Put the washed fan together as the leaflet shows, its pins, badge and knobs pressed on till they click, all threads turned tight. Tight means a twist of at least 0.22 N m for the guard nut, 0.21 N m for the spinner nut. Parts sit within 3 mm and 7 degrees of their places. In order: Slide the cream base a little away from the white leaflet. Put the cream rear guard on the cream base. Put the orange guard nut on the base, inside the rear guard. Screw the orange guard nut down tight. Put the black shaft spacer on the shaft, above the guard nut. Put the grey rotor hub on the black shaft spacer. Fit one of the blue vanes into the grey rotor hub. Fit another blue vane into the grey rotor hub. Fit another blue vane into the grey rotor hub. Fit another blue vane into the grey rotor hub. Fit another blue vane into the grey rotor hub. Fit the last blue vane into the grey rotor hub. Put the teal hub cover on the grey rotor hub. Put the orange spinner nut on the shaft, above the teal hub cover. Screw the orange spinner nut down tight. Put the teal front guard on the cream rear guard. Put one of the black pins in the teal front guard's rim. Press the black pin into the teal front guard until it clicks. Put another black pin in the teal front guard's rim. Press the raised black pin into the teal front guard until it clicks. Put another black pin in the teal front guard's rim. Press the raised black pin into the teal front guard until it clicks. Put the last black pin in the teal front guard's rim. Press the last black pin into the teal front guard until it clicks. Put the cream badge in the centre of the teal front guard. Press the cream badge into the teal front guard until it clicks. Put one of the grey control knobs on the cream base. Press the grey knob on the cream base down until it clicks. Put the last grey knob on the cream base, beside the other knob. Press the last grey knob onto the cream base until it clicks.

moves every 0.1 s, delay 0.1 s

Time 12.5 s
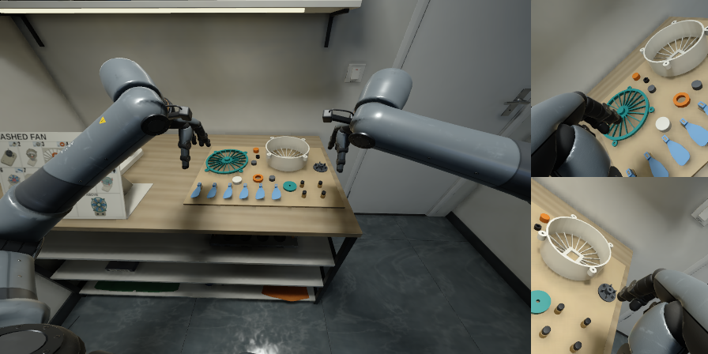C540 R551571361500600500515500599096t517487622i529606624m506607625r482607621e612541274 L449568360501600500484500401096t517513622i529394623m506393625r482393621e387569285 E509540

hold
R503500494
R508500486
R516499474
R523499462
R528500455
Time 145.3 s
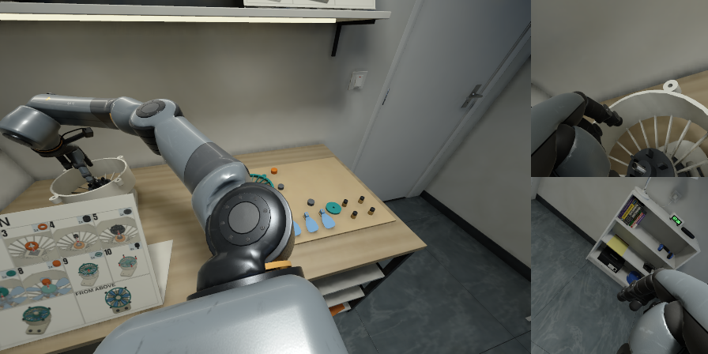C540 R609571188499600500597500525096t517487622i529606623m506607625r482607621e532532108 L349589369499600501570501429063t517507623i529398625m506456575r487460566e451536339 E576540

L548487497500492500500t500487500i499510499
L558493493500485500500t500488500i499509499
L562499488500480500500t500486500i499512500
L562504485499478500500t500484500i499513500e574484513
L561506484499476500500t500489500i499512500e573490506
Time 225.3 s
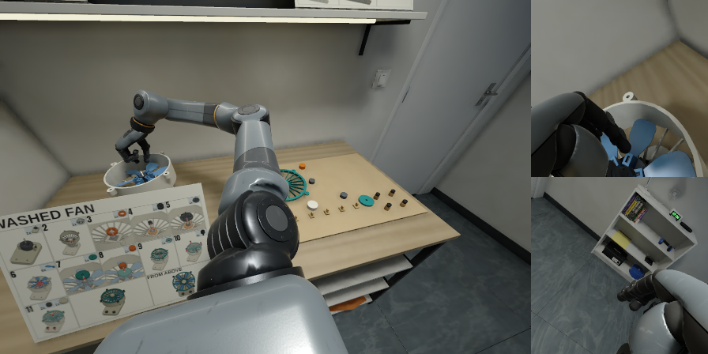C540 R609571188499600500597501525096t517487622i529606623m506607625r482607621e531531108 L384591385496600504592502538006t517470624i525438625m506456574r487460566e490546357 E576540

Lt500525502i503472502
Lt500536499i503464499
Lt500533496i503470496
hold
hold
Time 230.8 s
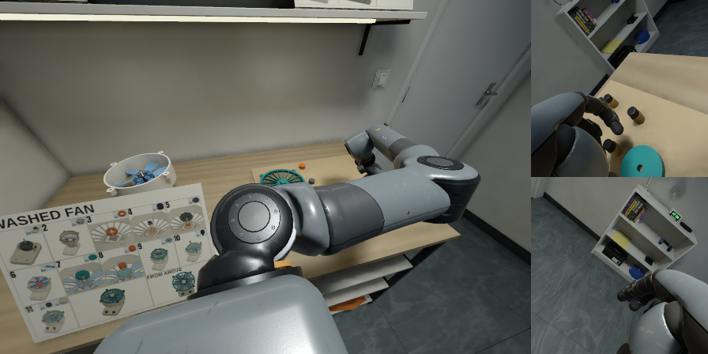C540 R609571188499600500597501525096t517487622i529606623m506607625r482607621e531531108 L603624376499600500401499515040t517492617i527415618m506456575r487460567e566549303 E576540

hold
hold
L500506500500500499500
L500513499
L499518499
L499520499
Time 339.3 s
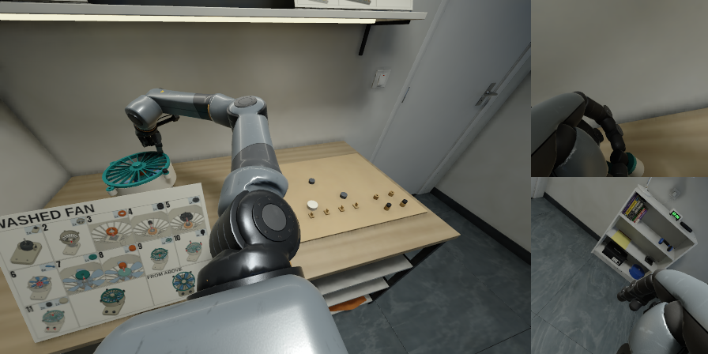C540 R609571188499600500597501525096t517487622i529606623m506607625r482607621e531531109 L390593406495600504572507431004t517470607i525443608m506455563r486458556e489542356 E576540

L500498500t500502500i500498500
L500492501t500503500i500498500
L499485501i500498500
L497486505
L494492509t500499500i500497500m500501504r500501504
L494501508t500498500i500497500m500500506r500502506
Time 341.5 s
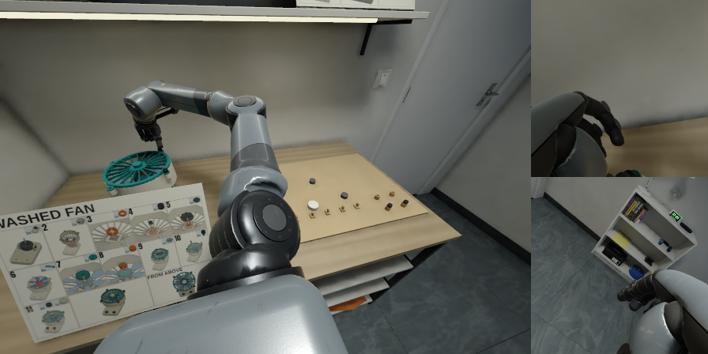C540 R609571188500600500597500525096t517487622i529606623m506607625r482607621e531531108 L393586408495600504572506430017t515479612i526435609m506456575r487460567e494543356 E576540

L563499491500510500500t502495497
L565503490500514499500t501496498
L565505488500518499500
R500500500 L564505487499521499500t501499499
L562506488499524499500
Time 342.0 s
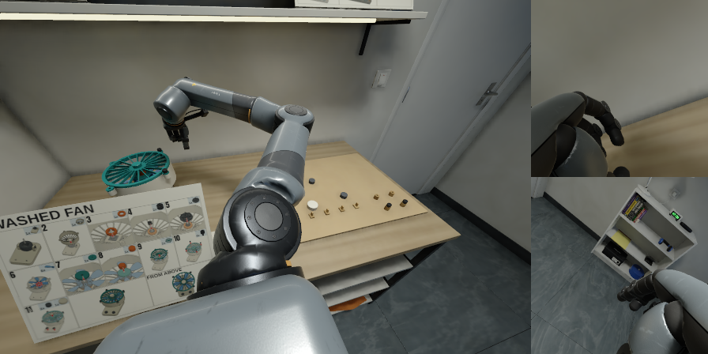C540 R609571188499600500597501525096t517487622i529606623m506607625r482607621e531531108 L426587403495600506553508415011t517473608i526435609m506456575r487460567e523546351 E576540

L562507489499527499500
L562507489499528499500
L562508488499528499500
L562508488499528499500
L563508488499528499500
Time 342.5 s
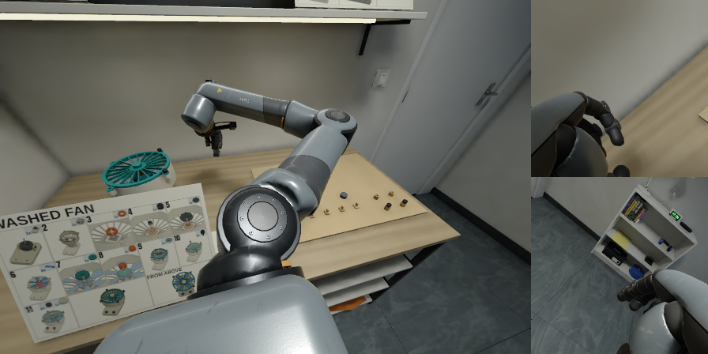C540 R609571188499600500597501525096t517487622i529606623m506607625r482607621e531531108 L459590397498600507507507400011t518473608i526435609m506456575r487460567e541545341 E576540

L562508489499528499500e524493477
L561508489499528499500
L561508488499528499500
L563508488499528499500
L563508488498528499500
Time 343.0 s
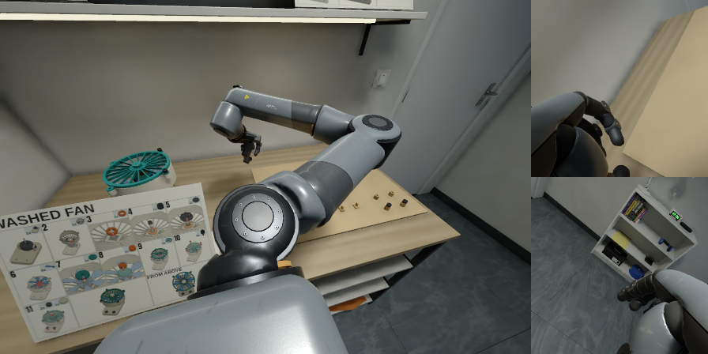C540 R609571188499600500597501525096t517487622i529606623m506607625r482607621e531531109 L492594391501600506457506410011t518473608i526435609m506456575r487460567e555544327 E576540

L563508489498528499500
L562508489499528500500e515498473
L561509488500528500500
L562508488499528499500
L562508489499528499500
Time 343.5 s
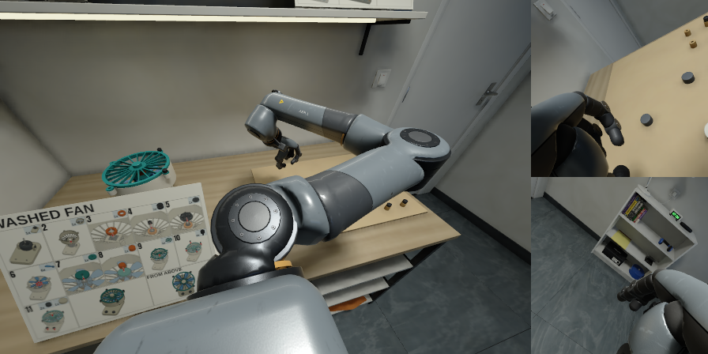C540 R609570188499600500597501525096t517487622i529606623m506607625r482607621e531531109 L526598385503600503418504443011t518473608i526435609m506456575r487460567e563544312 E576540

L561508489500527500500
L560508489500527500500e507504480
L560508488500527500500e505503484
L560509488499527500500e503496488
L561509488500527500500e501492495
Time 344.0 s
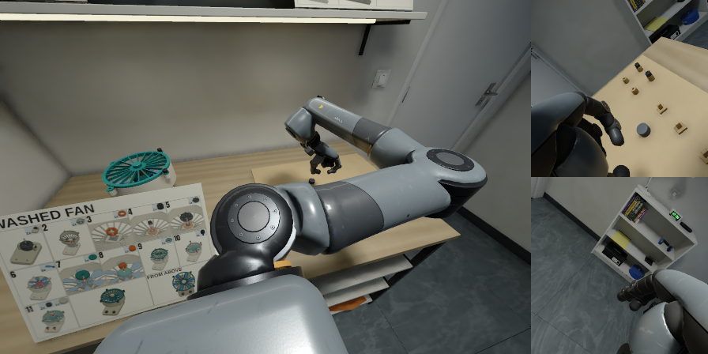C540 R609571188499600500597501525096t517487622i529606623m506607625r482607621e531531109 L559603379503600501401503490011t518473608i526435609m506456575r487460567e566546302 E576540

L562509489500527499500e500497498
L561510489500524499500e501506499
Re500498500 L562511488500523500500e501510501
L562513487500520500500e499509503
L561516487500515499500e499513506
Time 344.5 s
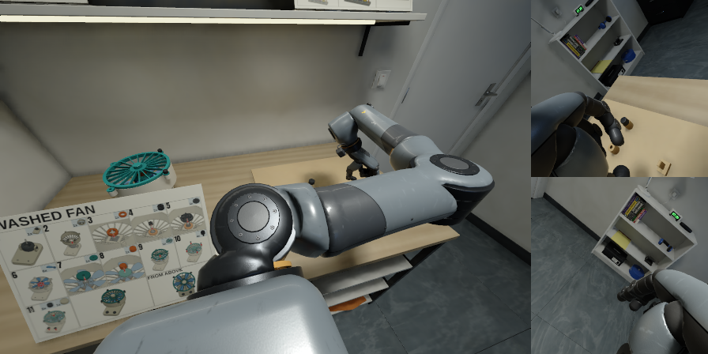C540 R609571188499600500597501525096t517487622i529606623m506607625r482607621e531532108 L593609372502600499407503537011t518473608i526435609m506456575r487460567e566549302 E576540

L558517488501511499500e499512506
L550522488501507499500e498516507
L534523491500503499500
L518520495
L507511499
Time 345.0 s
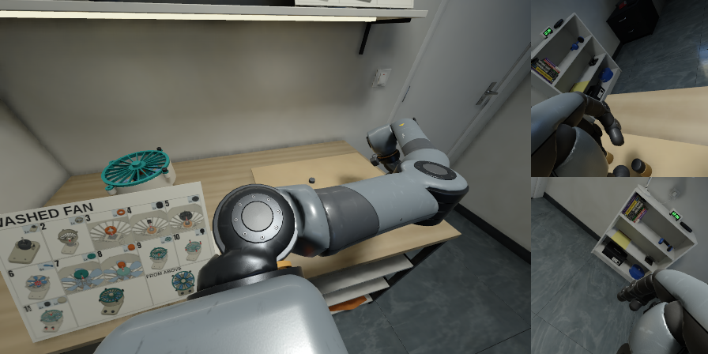C540 R609570188499600500597501525096t517487622i529606623m506607625r482607621e531531109 L618618366502600498414503551011t518473608i526435609m506456575r487460567e565554306 E576540

hold
hold
L500500500
L500501500
L500506500
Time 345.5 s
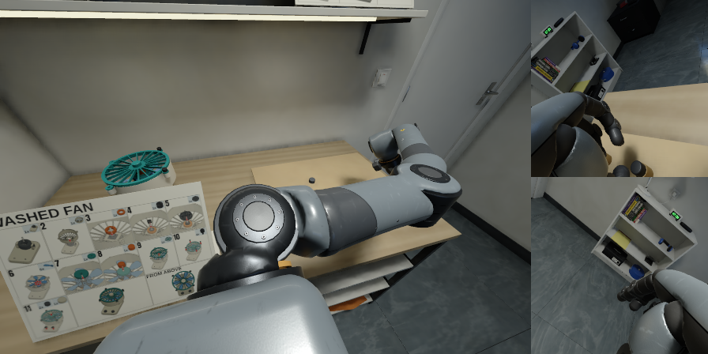C540 R609570188499600500597501525096t517487622i529606623m506607625r482607621e531531109 L619620366503600498414503551011t518473608i526435609m506456575r487460567e565555306 E576540

L500513499
L500518499
L500521499
L500517500
L500512500
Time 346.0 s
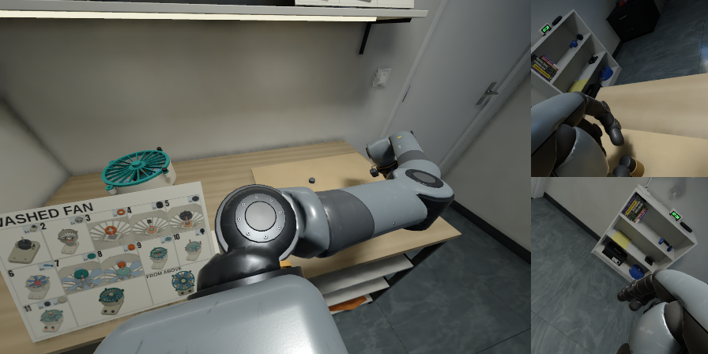C540 R609570188499600500597501525096t517487622i529606623m506607625r482607621e531531109 L619629365503600498414503551011t518473608i526435609m506456575r487460567e564560307 E576540

L500505500501500499500
L500502500
hold
Lt500498500i500503500
Lt500496500i500505500
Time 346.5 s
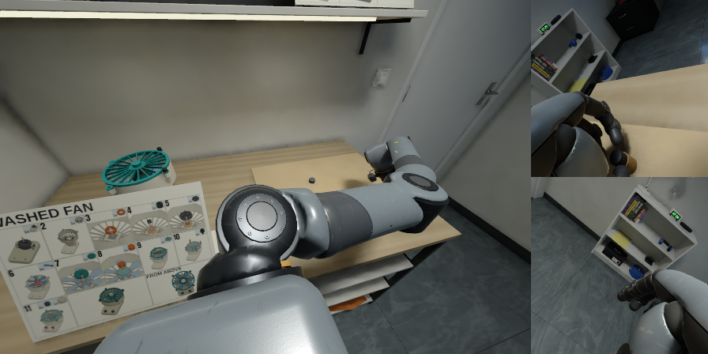C540 R609570188499600500597501525096t517487622i529606623m506607625r482607621e531531109 L619631365504600499414504551011t518473608i526435609m506456575r487460567e564561307 E576540

Li500505500
Lt500497500i500505500
Lt500502500i500505500
Li500506500
Lt500500499i500501499
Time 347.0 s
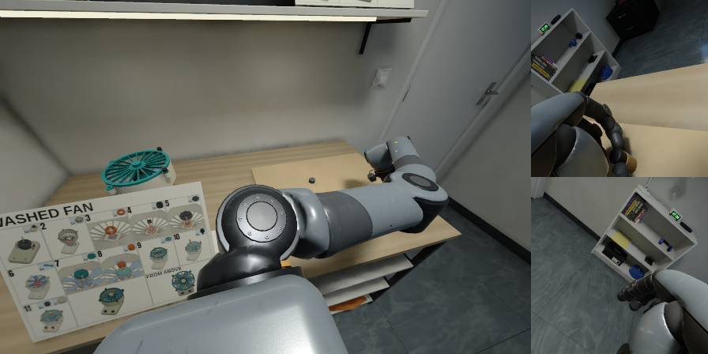C540 R609570188499600500597501525096t517487622i529606623m506607625r482607621e531531109 L619631365504600499414504551005t517471608i525442610m506456575r487460567e564561307 E576540

Lt500496498i500502497m500500498r500500498
Lt501493497i500503496m500500497r500500497
Li500504497m500500497
Lt501494498i500506497m500500497r500500497
Lm500500497r500500497
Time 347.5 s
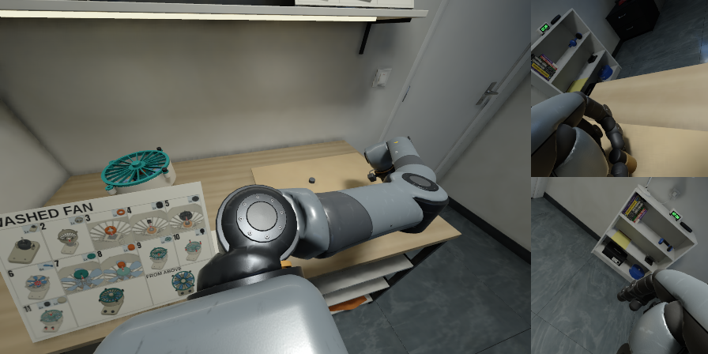C540 R609570188499600500597501525096t517487622i529606623m506607625r482607621e531531109 L619631365503600499414504551004t517470607i525442608m506456571r487460563e564561307 E576540

Lm500500497
Lm500500497r500500497
hold
L500498500m500500497r500499497
L500492500
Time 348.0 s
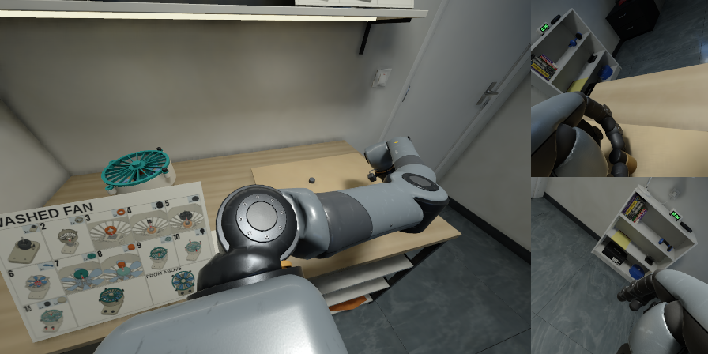C540 R609570188499600500597501525096t517487622i529606623m506607625r482607621e531531109 L619631365503600499414504551004t517470607i525442609m506456567r487460559e564561307 E576540

L499484501
L494476503t501494498i500505498m500499498r500499499
L487471506
L474466509499499500500e503479495
L460464509499497500500
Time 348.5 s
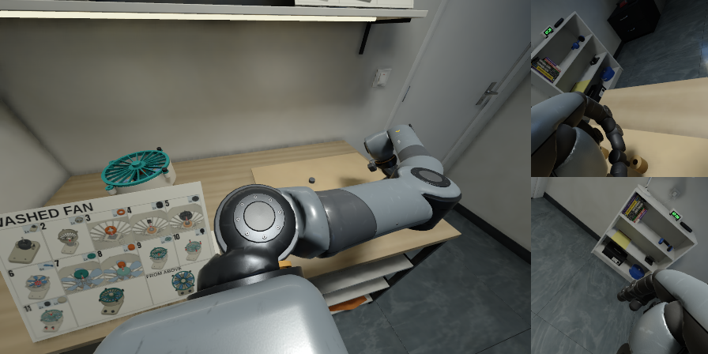C540 R609569188499600500597501525096t517487622i529606623m506607625r482607621e531531109 L613617368504600499414504550003t517469607i525443608m506455564r487458557e565554305 E576540

L449464507500494500500e504475490
L444468503500492501500e502471488
L442472500499490501500e499465492
L439476498499488501500e498469493
L439479497499485501500e498477493
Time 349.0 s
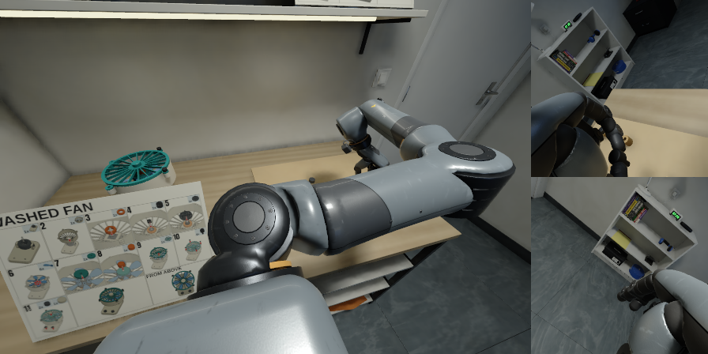C540 R609569188499600500597501525096t517487622i529606623m506607625r482607621e531531109 L584601370505600500406504535003t517469607i525443608m506455564r487458557e566538299 E576540

L438481497499482501500e498483494
L437482496499481501500e496480498
L438483495499481501500e492473503
L438484495499481501500e491475507
L436486495499481501500e487471511
